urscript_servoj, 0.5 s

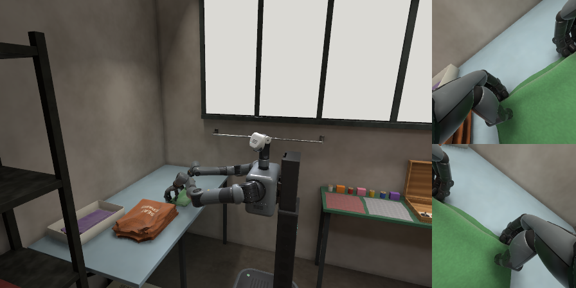R joints 50 45 -43 81 48 -65 38, 723 -225 823, -5 7 -100, 100 2 -5, 29, tips 17 22 124, 25 68 124, 6 68 125, -14 68 121. L joints 73 22 -72 68 46 -66 69, 718 -35 826, -3 -5 -100, -100 -2 3, 26, tips 17 -25 123, 25 -68 124, 6 -68 124, -14 -68 121. Torso joints 547. Base. Camera -167 1368 1680, 35 -90 -26, -93 -36 -1
servoj([0.8647, 0.7927, -0.7474, 1.4128, 0.8293, -1.1335, 0.6714]) # right
rq_move(177) # right
set_thumb([0.017, 0.022, 0.124]) # right
set_index([0.025, 0.068, 0.124]) # right
set_middle([0.006, 0.068, 0.125]) # right
set_ring([-0.014, 0.068, 0.121]) # right
servoj([1.2823, 0.3919, -1.2502, 1.1852, 0.7980, -1.1451, 1.2060]) # left
rq_move(186) # left
set_thumb([0.017, -0.025, 0.123]) # left
set_index([0.025, -0.068, 0.124]) # left
set_middle([0.006, -0.068, 0.124]) # left
set_ring([-0.014, -0.068, 0.121]) # left
set_torso([0.547])
set_base([0.000, 0.000, 0.0000])

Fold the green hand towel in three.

servoj([0.8874, 0.7720, -0.7534, 1.3635, 0.8344, -1.1214, 0.6515]) # right
rq_move(112) # right
set_thumb([0.018, 0.005, 0.122]) # right
set_index([0.027, 0.080, 0.124]) # right
set_middle([0.006, 0.080, 0.125]) # right
set_ring([-0.016, 0.081, 0.121]) # right
servoj([1.2935, 0.3667, -1.2499, 1.1270, 0.8095, -1.1255, 1.1805]) # left
rq_move(142) # left
set_thumb([0.017, -0.015, 0.123]) # left
set_index([0.027, -0.079, 0.124]) # left
set_middle([0.006, -0.079, 0.124]) # left
set_ring([-0.016, -0.079, 0.121]) # left
set_base([0.000, 0.000, 0.0005])
